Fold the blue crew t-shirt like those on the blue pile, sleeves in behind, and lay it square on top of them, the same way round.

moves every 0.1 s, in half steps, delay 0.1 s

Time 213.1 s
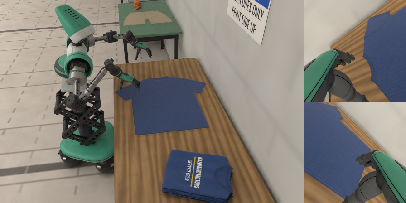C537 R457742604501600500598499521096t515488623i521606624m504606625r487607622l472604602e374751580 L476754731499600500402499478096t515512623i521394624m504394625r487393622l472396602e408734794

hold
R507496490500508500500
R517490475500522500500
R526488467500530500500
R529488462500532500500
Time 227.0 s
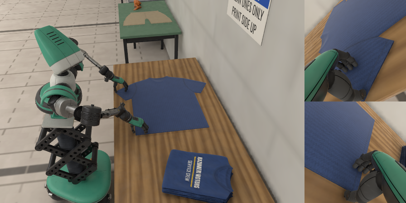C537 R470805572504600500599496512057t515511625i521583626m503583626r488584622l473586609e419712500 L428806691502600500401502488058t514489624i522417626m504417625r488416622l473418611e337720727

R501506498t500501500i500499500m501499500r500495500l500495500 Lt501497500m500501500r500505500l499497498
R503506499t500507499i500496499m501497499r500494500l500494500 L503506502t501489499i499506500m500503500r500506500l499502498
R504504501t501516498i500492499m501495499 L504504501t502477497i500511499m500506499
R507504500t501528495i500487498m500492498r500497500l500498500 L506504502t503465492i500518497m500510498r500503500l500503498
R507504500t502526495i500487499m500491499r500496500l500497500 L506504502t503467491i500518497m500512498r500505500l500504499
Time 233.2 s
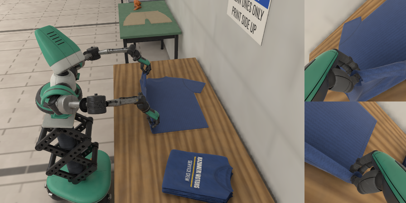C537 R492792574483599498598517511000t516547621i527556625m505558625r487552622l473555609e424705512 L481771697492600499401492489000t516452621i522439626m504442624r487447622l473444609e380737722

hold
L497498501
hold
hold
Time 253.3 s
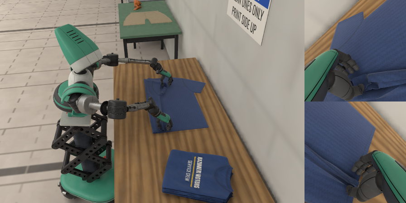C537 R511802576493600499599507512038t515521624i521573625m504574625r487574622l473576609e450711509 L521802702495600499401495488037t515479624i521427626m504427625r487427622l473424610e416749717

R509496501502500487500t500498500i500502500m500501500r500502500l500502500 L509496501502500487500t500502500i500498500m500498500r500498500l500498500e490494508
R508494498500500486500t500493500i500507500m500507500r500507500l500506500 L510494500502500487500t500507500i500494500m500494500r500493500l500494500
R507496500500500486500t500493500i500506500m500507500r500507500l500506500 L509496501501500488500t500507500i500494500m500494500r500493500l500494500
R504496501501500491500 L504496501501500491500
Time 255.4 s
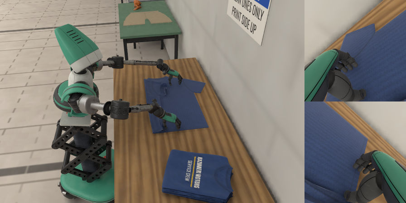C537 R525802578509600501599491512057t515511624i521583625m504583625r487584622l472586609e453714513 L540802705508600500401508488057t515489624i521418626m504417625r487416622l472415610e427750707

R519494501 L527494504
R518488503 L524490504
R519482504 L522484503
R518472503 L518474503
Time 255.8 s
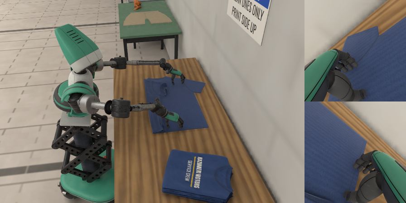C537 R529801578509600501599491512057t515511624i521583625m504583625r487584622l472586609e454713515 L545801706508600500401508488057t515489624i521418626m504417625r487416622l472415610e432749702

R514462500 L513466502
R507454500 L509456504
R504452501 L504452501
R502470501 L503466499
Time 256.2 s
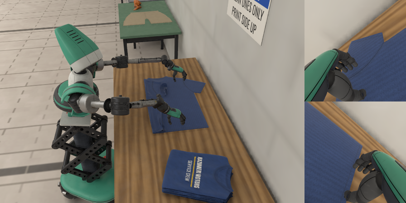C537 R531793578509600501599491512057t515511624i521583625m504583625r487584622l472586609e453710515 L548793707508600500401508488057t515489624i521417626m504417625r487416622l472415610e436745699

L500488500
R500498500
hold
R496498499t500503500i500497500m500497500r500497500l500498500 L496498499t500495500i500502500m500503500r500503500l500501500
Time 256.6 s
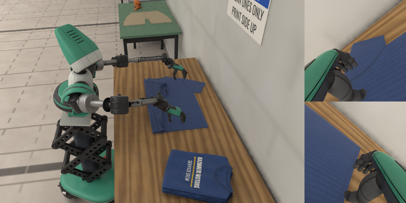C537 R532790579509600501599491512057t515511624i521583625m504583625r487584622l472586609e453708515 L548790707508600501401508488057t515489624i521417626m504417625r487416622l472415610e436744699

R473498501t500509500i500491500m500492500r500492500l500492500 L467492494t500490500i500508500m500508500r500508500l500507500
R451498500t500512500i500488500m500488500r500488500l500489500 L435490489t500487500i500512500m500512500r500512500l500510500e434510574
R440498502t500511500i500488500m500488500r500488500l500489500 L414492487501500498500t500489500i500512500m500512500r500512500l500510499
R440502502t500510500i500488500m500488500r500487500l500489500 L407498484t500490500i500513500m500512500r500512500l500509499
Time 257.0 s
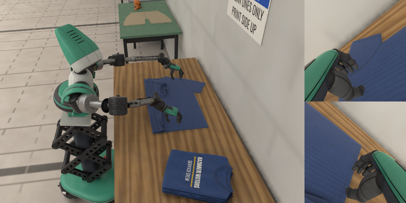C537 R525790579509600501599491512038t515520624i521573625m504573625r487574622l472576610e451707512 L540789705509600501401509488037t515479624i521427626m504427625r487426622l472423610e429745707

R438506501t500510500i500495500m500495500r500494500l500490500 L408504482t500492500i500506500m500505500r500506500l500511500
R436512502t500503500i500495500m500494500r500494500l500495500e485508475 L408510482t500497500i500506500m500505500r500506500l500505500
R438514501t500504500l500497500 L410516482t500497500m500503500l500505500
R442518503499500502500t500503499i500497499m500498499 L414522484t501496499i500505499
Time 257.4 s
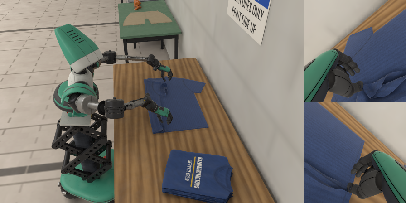C537 R511792579509600501599491512020t515529625i521564626m504564626r487564622l472566610e447707507 L520790701510600501401510488019t515471624i521437626m504436625r487436622l472433609e411746721

R449524504t501511497i500494498m500497499 L424528486499500504500t500499500i500501500
R459526503499500504500t500501500i500499500m500499500 L435532489498500506500t500499500i500499500
R473526501t500505499i500498500m500498500 L452534491
R484526499t500508498i500496499m500497499e505504506 L469534496
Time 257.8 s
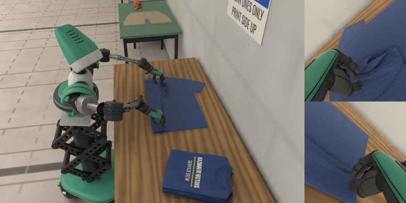C537 R501797580507600501599493512011t515535623i521560625m504561625r487562622l472565610e446709505 L504796698508600501401508488016t515469624i521438626m504438625r487437622l472436609e398744726

R491528499t500497501i500502501m500501501e509498511 L482534497
R496524499m500502501e510496514 L491530499
R497514501i500504501 L497518501
Rm500501500
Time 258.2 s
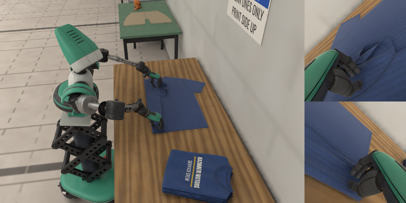C537 R499802579507600501599493512013t515533624i521561626m504562626r487562622l472565610e448710507 L501803698507600501401507488015t515468624i521438626m504438625r487437622l472436609e395744727

hold
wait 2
R500502500 L500502500
hold
R500504500 L500502500
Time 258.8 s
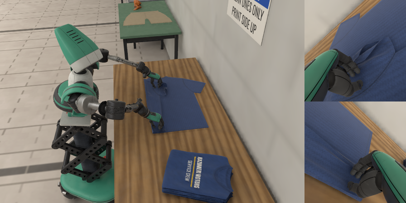C537 R499803579507600501599493512015t515532624i521562625m504562626r487562622l472565610e448710507 L501804698507600500401507488015t515468624i521438626m504438625r487437622l472436609e395744727

L500502500
R500504500 L500504500
L500504500
R501502498 L500504500
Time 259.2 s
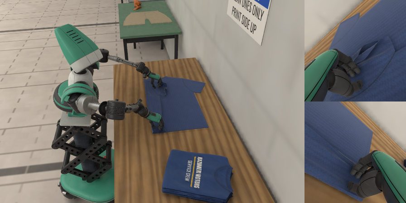C537 R499803579507600501599493512015t515532624i521562625m504562626r487562622l472565610e449710507 L501804698507600500401507488015t515468624i521438626m504438625r487437622l472436609e395744727

R501502498
R498504499 L498502499
R500504500t500497500i500503500m500503500r500503500l500503500 L500504500t500503500i500498500m500497500r500497500l500497500
R504502501t499496500 L504504501
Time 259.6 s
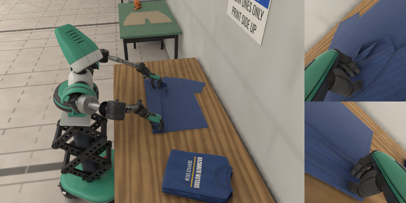C537 R499804579507600501599493512015t516532624i521562625m504562626r487563622l472565610e449711507 L501805698507600500401507488016t515468624i521438626m504438625r487437622l472436609e395745727

R506502502t499493500i500505500m500505500r500505500l500504500 L506502502t500506500i500495500m500495500r500495500l500495500
R504504501t499494500l500503500 L506502502t500506500
R504502501t499493500i500505500m500504500r500504500l500504500 L506502502t500507500i500495500m500496500r500496500l500496500
R506502499499500502500t500492500i500505500m500504500r500504500l501504500 L506502502t500507500i500496500m500496500r500497500l500496500
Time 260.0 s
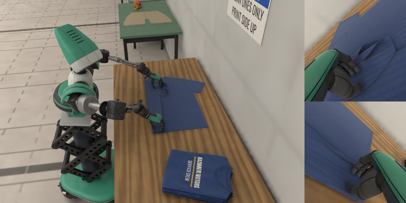C537 R500804579507600501599493512025t515527624i521566625m504567625r487568622l472569610e449711508 L502806698507600500401507488025t515473624i521433625m504433625r487432622l472430609e396745727

R507502500t500491500i500507500m500505500r500505500l501505500 L507502500501500503500t500508501i500494500m500495500r500496500l500495500
R507502500t500490500i500507500m500504500r500504500l500504500 L507502500t500509501i500494500m500496500r500496500l500496500
R506502502t500489500i500508500m500505500r500505500l500505500 L504504501t500510500i500492499m500495500r500495500l500495500
R504502501502500501500t500490500i500507500m500506500 L504504501t500510500i500493500m500494500r500496500
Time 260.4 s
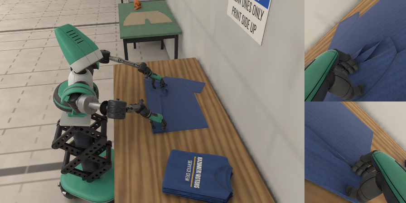C537 R502804580506600500599494512038t515520624i521573625m504572625r487573622l473575610e450710509 L504806698506600501401506488036t515479624i521427625m504428625r487427622l472425609e398746726

R504502501t500489500i500506500m500508500r500506500l500506500 L504502501t500511500i500493500m500494500r500496500l500496500
R506502499t500491500i500502500m500507500 L506502502t500511500i500493500m500494500r500496500l500496500
R504504501t500490500i500502500m500506500r500506500l500505500 L506504502t500513500i500491500m500492500r500494500l501495500
R504502501m500502500 L504502501t500512500m500493500l500496500
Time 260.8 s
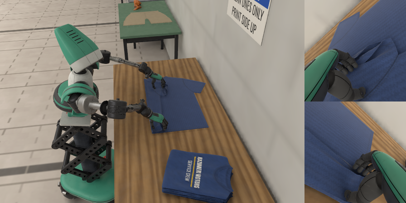C537 R503804580506600501599494512054t515511623i521580625m504580625r487579622l472581610e450710509 L505806698506600501401506488051t515486624i521419625m504421625r487422622l472420609e399747726

R504502501499500502500t499491500i500504500m500503500r500505500l500505499 L504502501499500502500t500513500i500495500m500491500r500494500l500495500
R506504502 L506504502i500500501l500497500
R506502502t499493500i500505500m500505500r500505500l501503500 L506502502t500510499i500499500r500494500l501497500
R504502501 L504502501m500500501
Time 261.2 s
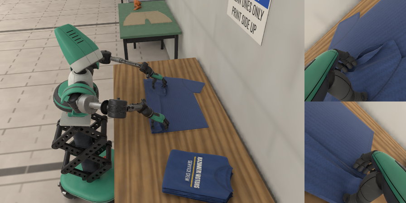C537 R505804580505600501599495512065t515504624i521584625m504584625r487585622l472587609e450710510 L506806699505600500401505488069t515497624i521413626m504412625r487416622l472414609e400747725

R504502501t500494500i500505500m500505500r500505500l500504500 L504502501t500508499i500497500m500498500r500495500l500495499
R504502501l499504499 L506502499502500501500t500505500i500497500
R504502501500500500500t500494500i500506500m500505500r500505500l499505498 L506502499t500506500i500495500m500496500r501495500l500495499
R504502501l500504499 L506502502500500500500l500496499
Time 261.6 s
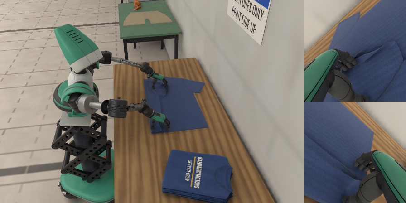C537 R506804580505600500599495512075t515499624i521589625m504589625r487590622l472591609e451710511 L507806699504600501401504488077t515503624i521411625m504410625r487410622l472409608e401748724

R504502501t500494500i500505500m500505500r500505500l500505498 L506502502t501506499i500494500m500495500r500495500l500496498
R504502501 L506502502t500504500i500495500l500497499
R504502501500500500500t500494499i500505500m500506500r500505499l500504498 L506502502500500500500t500505500i500495500m500494500r500495500l500496498
R504504501 L504502501
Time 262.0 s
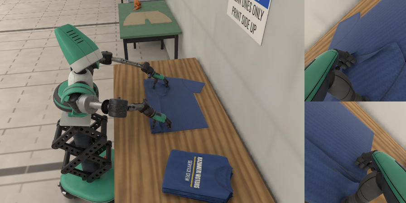C537 R507804580504600500599496512086t515494624i521595625m504594625r487595622l472596606e451710511 L509806699504600500401504488087t515507624i521404625m504406625r487405622l473406607e403748724

R506502502t500494499i500505500m500505500r500505500l500504498 L504502501500500500500t500505499i500495500m500494500r500494500l499494497
R506502502t500496499l500502499 L506502502i500497500
R506502502500500500500t500495498i500504500m500505500r501505500l500504498 L506502502500500500500t501506498i500496500m500495500r500495500l499493497
R506502499t500497499i500503500l500502499 L506502502i500497499
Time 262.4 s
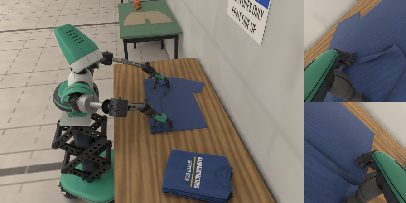C537 R508805581504600500599496512096t515488623i521601625m504600625r487601622l472600604e452710512 L510806699503600500401503488096t515511623i521399625m504400625r487399622l472402606e404748723

R506500499t501497498i500504499m500505500r500505500l500503498 L506502502500500500500t500506498i500495499m500494500r500495499l500495497
R506500502500500500500l500503499 L506502502i500495498m500494500
Rl500502499 L504500501t500502499l500498499
R503500499t500501500i500503499 L503500499500500500500i500497499m501497500r500499500
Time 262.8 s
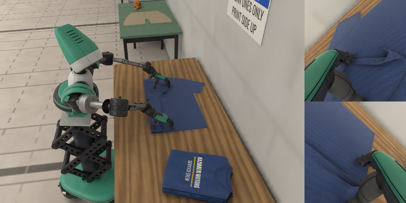C537 R509805581503600500599497512096t516485621i521602625m503606625r487606622l472604602e452710513 L511806699503600500401503488096t515517621i521394624m504394625r487393621l472396602e405749723

Rt500503501 Lt500498500i500500501
Rt500506502 Lt500497501
Rt500507502 Lm500499499
Rt500508503 Lt500497501i500501500
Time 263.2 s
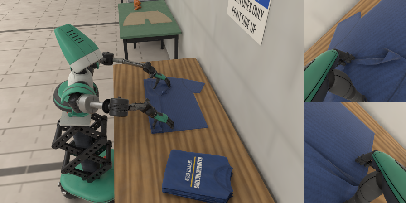C537 R510805581503600500599497512096t516488622i521605625m503606625r487607622l472604602e452710513 L511806699503600500401503488096t515515622i521394624m505392626r487393621l472395602e405749722

Rt500506502
Lt499497501
Rt500503500 Li500497499m499500500
Rt500501500 Lt500497501i500496498m499501500
Li500495498
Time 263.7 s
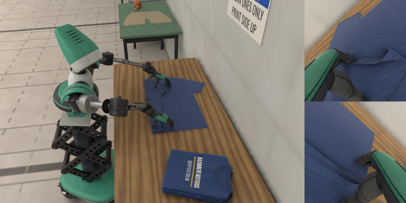C537 R510805581503600500599497512096t516492623i521605625m503606625r487607622l472604602e452710513 L511806699503600500401503488096t515513622i521397625m504392625r487393621l472395602e405749722

hold
Rt500501500 Li500495498
Lt500499500i500495498m500501501
Lt500501500i500494498
Lt499503499
Lt499504498i500497499
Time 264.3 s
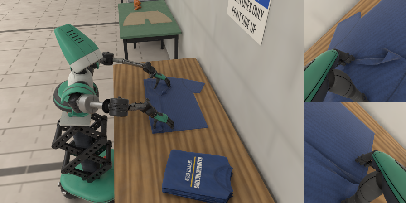C537 R510805581503600500599497512096t516491623i521605625m503606625r487607622l472604602e452710513 L511806699503600500401503488096t515513622i521393624m504393625r487393621l472395602e405749722

Lt499505498i500501501
Li500503501
Lt500502499m501500500
hold
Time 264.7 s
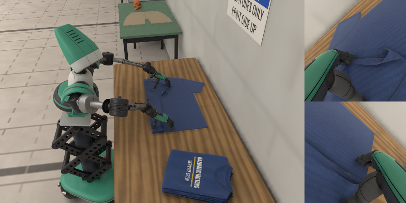C537 R510805581503600500599497512096t516491623i521605625m503606625r487607622l472604602e452710513 L511806699503600500401503488096t514518620i521393624m504393626r487393621l472395602e405749722

Lt501497502
Lt501495503
Lt501495502m500501499
Lt501495502i500502501
hold
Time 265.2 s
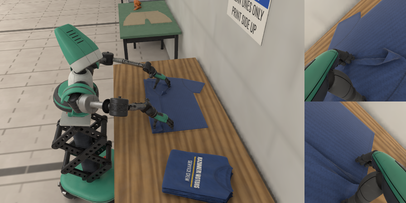C537 R510805581503600500599497512096t516491623i521605625m503606625r487607622l472604602e452710513 L511806699503600500401503488096t515515622i521393624m504394625r487393621l472395602e405749722

Lt500496501m500499500
Lt500497501
Lt500497501
hold
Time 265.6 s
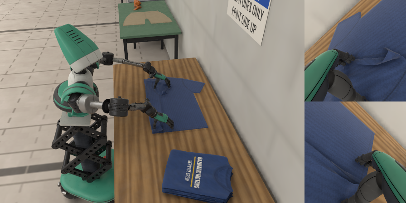C537 R510805581503600500599497512096t516491623i521605625m503606625r487607622l472604602e452710513 L511806699503600500401503488096t515513623i521395624m504394625r487393621l472395602e405749722

hold
Lm500500501
Rt499502501
hold
R502498501t499501500 L502500501499500504500m499500500
R502494501 L506498502499500509500i500500499
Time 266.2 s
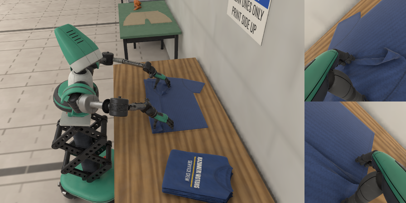C537 R510805581503600500599497512096t515492623i521605625m503606625r487607622l472604602e452710513 L511806699502600500401502488096t515512623i521395624m504394626r487393621l472395602e405749722

R500490500 L513496499500500510500
R500486500 L518498498500500507500t501500500
R500482500t500497501 L520500499499500504500t500501500i500496499m500499500
R500480500 L521500498t500502499
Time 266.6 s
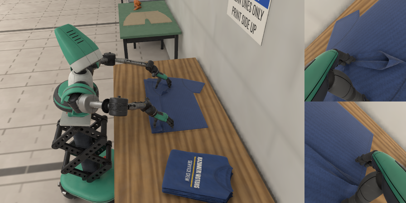C537 R510802581504600500599496512096t515492623i521605625m503606625r487607622l472604602e452709512 L514805699496600500401496488096t516510624i521398626m503395626r487393621l472395602e409749720

R500478500t500497500 L523502499i501494498m500498500
R500478500 L524502497m501498499
R500476500 L524502500m501497499
R502476501 L524502500i499500500
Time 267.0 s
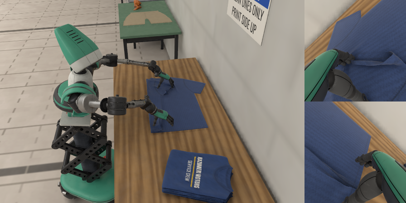C537 R510798581504600500599496512096t515488623i521605625m503606625r487607622l472604602e450707511 L519805699496600499401496488096t515512623i522393624m504395625r487393621l472395602e414750717

R500478500 L524500497i499502501
R499478502500498500500 L524500497
R499478502 L521496498
R500476500 L518492498
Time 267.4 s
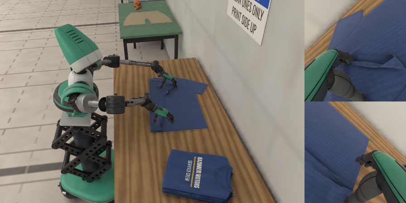C537 R510793581504600500599496512096t515488623i521605625m503606625r487607622l472604602e449704511 L524805698496600500401496488096t515512623i521394624m504394625r487393621l472395602e418751714

R500478500 L517480497m500498500
R500482500 L514466497
R500484500 L509452497501500496500m500500501
R500486500 L505444496m500502500
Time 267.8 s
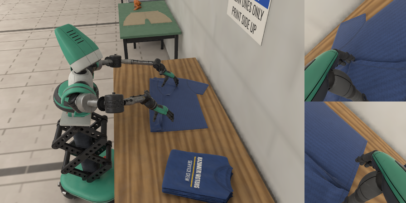C537 R510788581504600500599496513096t515488623i521605625m503606625r487607622l472604602e447702510 L528800698496600500401496488096t515512623i521394624m504392625r487393621l472395602e422750712

R500488500 L501436498501500496500m500502500
R500492500 L499436497501500496500
L498458499
L500482500
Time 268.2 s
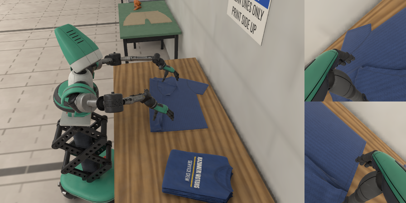C537 R510786581504600500599496512096t515488623i521605625m503606625r487607622l472604602e447701509 L528787697500600500401500488096t515512623i521394624m504394625r487393621l472395602e422746713

L499498502500500500500
hold
L499500502
R497506501499502502500 L487502523498502499500e484492516
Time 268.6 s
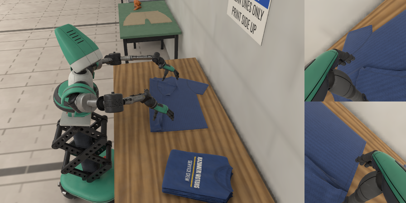C537 R510786581504600500599496513096t515488623i521605625m503606625r487607622l472604602e447701510 L528786697500600500401500488096t515512623i521394624m504394625r487393621l472395602e421746714

R493514503499504504500 L473506549498504499500
R492522504499506504500 L459512566500506500500
R493524507499508504500 L452520569500506500500
R493528507499508504500 L448526571500506500500
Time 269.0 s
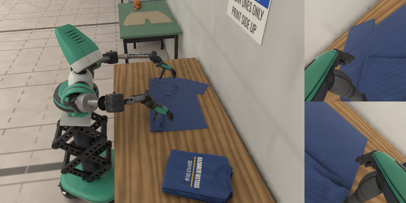C537 R509790581501600500600499509096t515488623i521605625m503606625r487607622l472604602e448702511 L522788708500600500400500491096t515512623i521394624m504394625r487393621l472395602e415745719

R490530508501506503500 L447532570499508502500
R491532506501506503500 L450536565501506503500
R493530507499506502500 L457538555501504503500
R495528507500504500500 L468538539499504502500
